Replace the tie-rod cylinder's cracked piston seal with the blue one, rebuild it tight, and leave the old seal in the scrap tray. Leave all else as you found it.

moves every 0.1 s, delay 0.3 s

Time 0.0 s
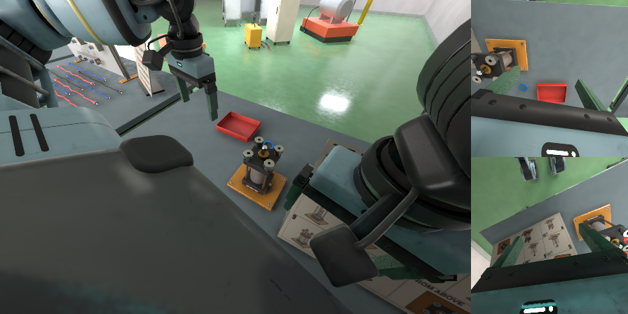C551 R531562261500600500429500570110e597525225 L474561337501600500429501570110e398518328 E544551

hold
B498502502
B495508508
B489515515
B484522521
B480528526
B478531530
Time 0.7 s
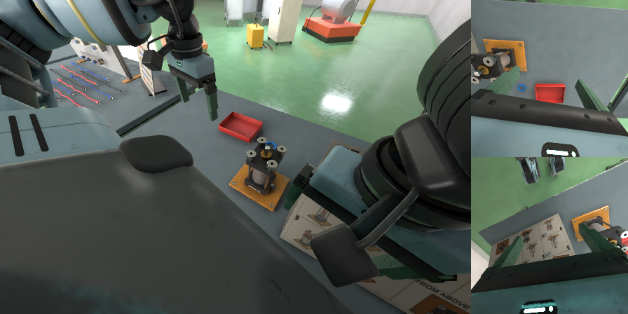C550 R531562261500600500429500570110e597525225 L474561337500600500429500570110e399518329 E544551

B477532531
B477531530
B480528527
B483523523
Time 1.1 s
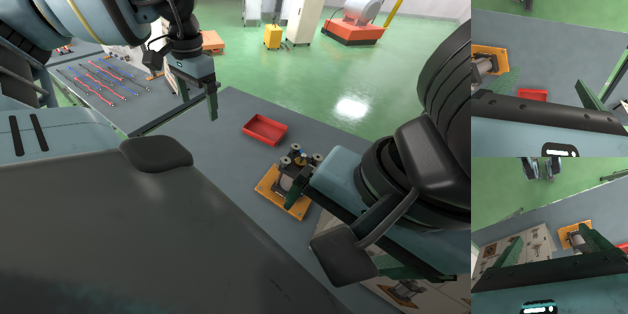C551 R531562261500600500429500570110e597525225 L474561337501600500429501570110e398518328 E544551

B488517517
B493509510
hold
hold
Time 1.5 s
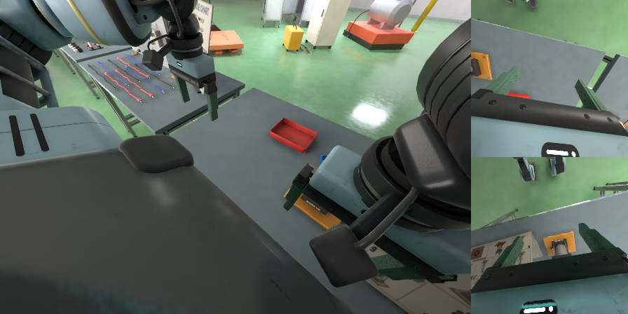C551 R531562260500600500429500570110e597525225 L474561337501600500429501571110e399518328 E544551

hold
hold
hold
hold
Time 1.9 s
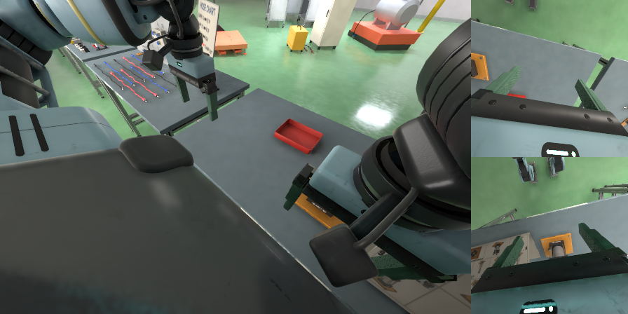C551 R531562261500600500429500570110e596525226 L474561337501600500429501570110e398518328 E544551

hold
E499500
E484498
E456494
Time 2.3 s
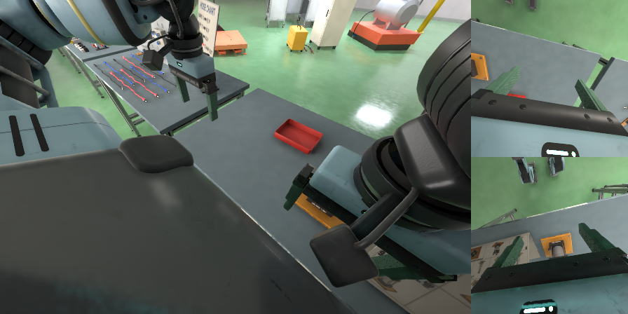C551 R531562261500600500429500570110e597525225 L474561337501600500429501570110e398518328 E544551

E422490
E393486
E378484
E381484
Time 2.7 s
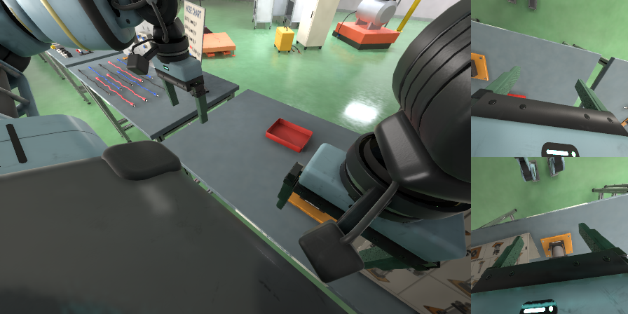C550 R527562264500600500422500563110e596525235 L463561334501600500422501563110e389518318 E538550

E401487
E436492
hold
hold
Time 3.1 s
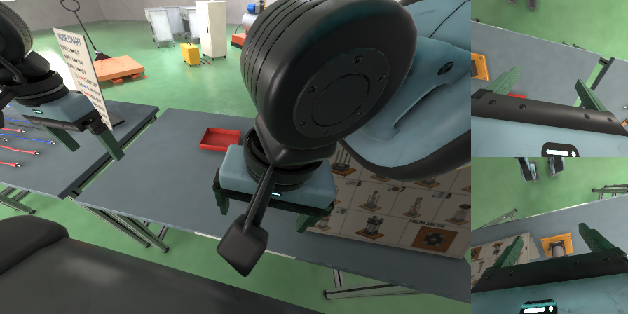C546 R506564273500600500402500518110e580527281 L415563304501600500402501518110e358520254 E510546

hold
hold
hold
hold
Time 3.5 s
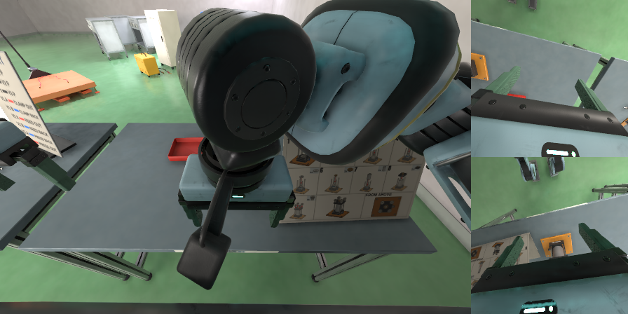C545 R498565273500600500400500502110e570527293 L404563289501600500400501502110e355520231 E500545

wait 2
L502500500500500498500
L505501500500499495500
L508502500501499493500
L512502499501498490500e498504494
L515501499501498487500e497506492
L518499500501497484500e496510492
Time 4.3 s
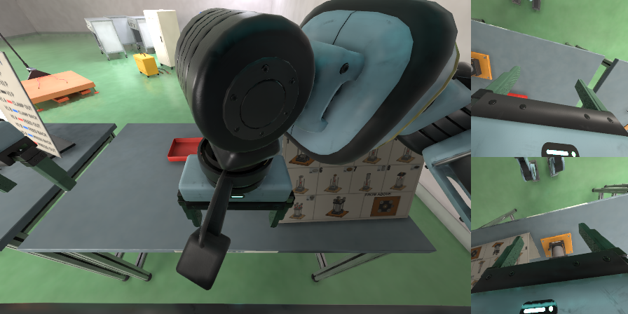C545 R498565273500600500400500502110e570527293 L405564289504600500400504501110e355521230 E500545

L521498502501497481500e495514492
L525496503502496479500e496516494
L528492503502495477500e495518492
L529487504502495474500e496520493
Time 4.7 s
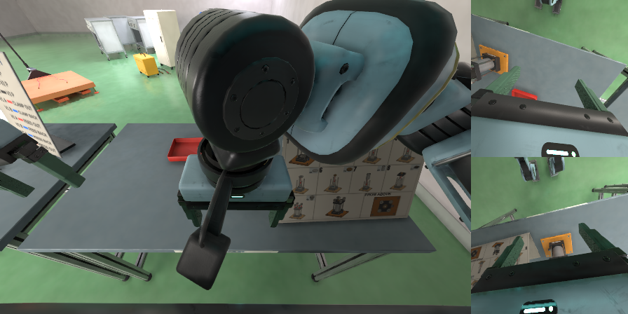C545 R498565273500600500400500502110e570528293 L412564289526597502403526498110e354524227 E500545

L530482507502494471500e496523493
L531476509502493468500e498525494
L530470511501492466500
L528464513500492465500
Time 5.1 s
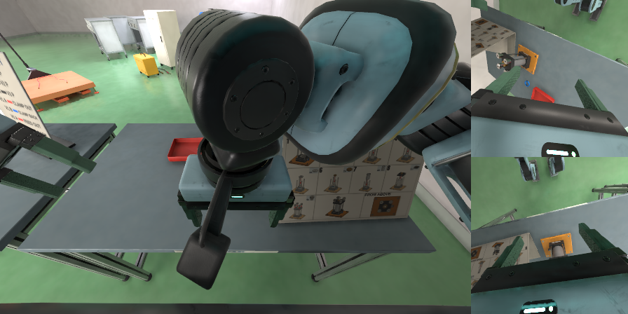C545 R498565273500600500400500502110e570527293 L424559291558581507419559492110e352531224 E500545

L500500500500500500500
hold
hold
hold
